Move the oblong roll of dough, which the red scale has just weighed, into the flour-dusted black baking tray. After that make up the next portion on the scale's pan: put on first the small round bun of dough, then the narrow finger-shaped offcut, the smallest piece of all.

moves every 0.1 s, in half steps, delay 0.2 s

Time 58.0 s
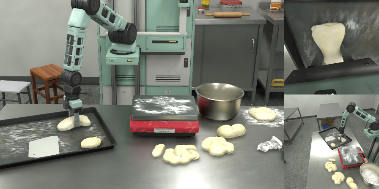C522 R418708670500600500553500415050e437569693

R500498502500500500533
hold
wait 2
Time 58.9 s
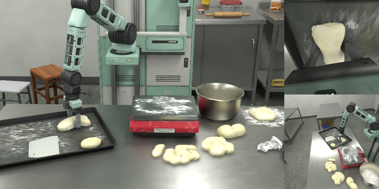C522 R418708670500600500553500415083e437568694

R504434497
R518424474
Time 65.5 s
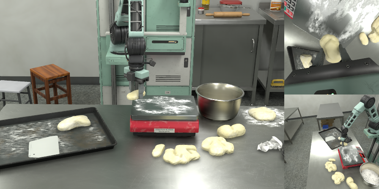C522 R495668658500600500572501430044e491543711

R564540539
R544546526
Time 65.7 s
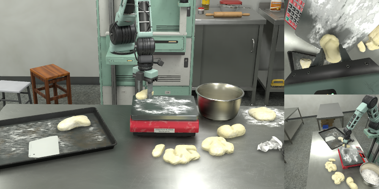C522 R504670663499600500574501433044e495543713

R525542516500500498500
R512534508
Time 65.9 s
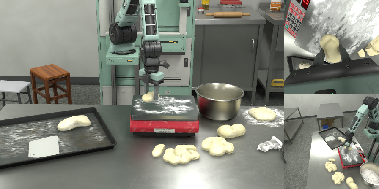C522 R511676667499600500574501433044e501545712

R505522503
R500512502
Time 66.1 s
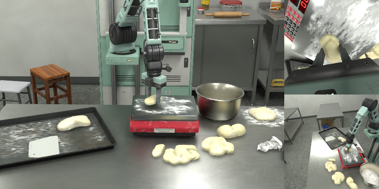C522 R512680668500600500574500433044e503548710

hold
hold
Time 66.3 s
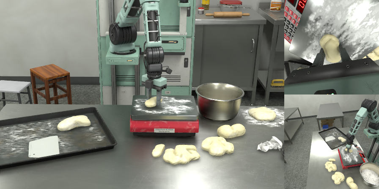C522 R513682668500600500574500433044e503548709

hold
R500498500500500500525
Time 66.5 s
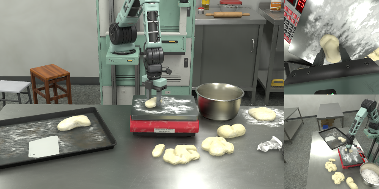C522 R513682668500600500574500433044e503549708

hold
hold
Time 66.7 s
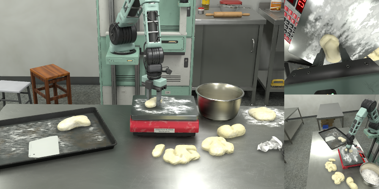C522 R513682668500600500574500433044e503549708

R500498502
hold
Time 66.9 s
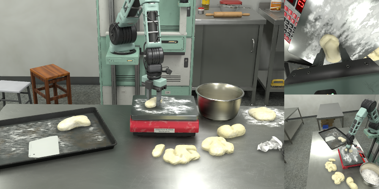C522 R512682668500600500574500433064e503549708

hold
hold
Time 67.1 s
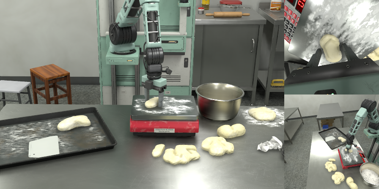C522 R512682668500600500574500433069e503549708

hold
R500484502
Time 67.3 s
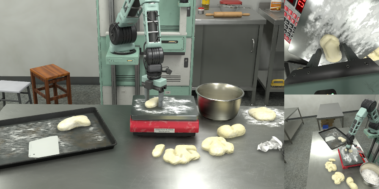C522 R512682668500600500574500433069e503549708

R500468500
R502450491500498500500
R504440477500496500500
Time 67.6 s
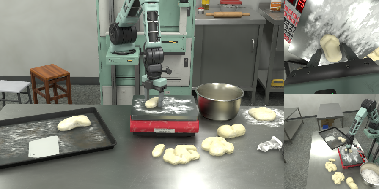C522 R512681668500600501574500433069e503548709

R504444446500492500500
R505458418500490500496
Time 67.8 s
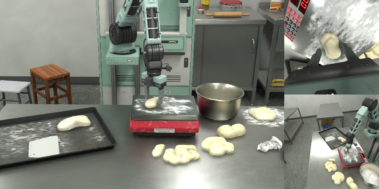C522 R512676667500600500575500433069e502546712

R505486397500486500500
R506508393498484500493
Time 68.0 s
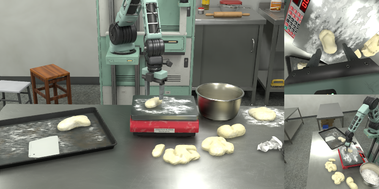C522 R513669660500600500577500436069e500545712

R506530393498482500500
R507542397498482500500
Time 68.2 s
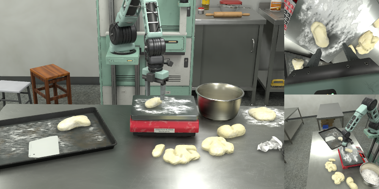C522 R513668652500600501579500439069e500547709

R506556403498482500497
R507562407498482500495
